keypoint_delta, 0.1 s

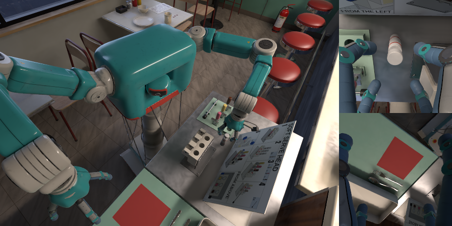R -199 500 116, 0 100 0, 75 0 66, 126, tips 0 -73 123, 72 0 123, 0 72 123, -72 0 123. L 316 720 457, 0 100 0, 17 0 -99, 66, tips 0 39 123, 40 0 123, 0 -40 123, -40 0 123. Base. Camera 1699, 3 79 62, 100 -4 0

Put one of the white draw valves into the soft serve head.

L499500500495500499506500501t500500500i500500500r500500500 B500500500
